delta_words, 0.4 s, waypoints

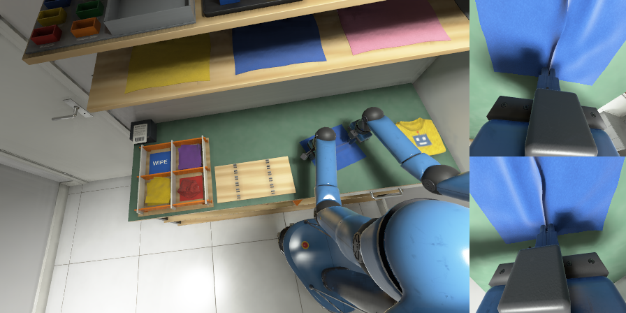R 477 1030 486, 0 100 0, -40 0 92, 3. L 279 1030 406, 0 100 0, 39 0 -92, 3. Base. Camera 1044, -10 92 38, 99 11 0

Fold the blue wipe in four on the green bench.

R left 1 up 5 away 1 ccw 1 close 1 L left 1 up 5 tipaway 0 close 1 B500500500
